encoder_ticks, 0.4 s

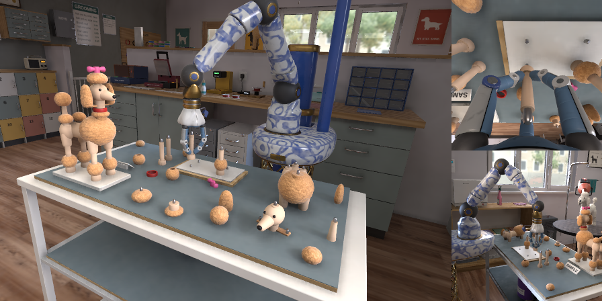R joints 14 31 -21 111 16 41 -105, 427 -223 91, 0 0 -100, 49 87 0, 10, tips 0 -13 146, 12 7 146, -11 6 146. Torso joints 512. Base. Camera 1176 278 385, -85 -42 -31, -45 89 5
2207,2397,1806,3315,2232,2512,850,10,0,-13,146,12,7,146,-11,6,146,512,0,0,2048

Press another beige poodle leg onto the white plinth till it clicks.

2224,2440,1826,3311,2247,2484,838,0,0,3,137,-7,-5,133,9,-5,132,512,0,0,2048
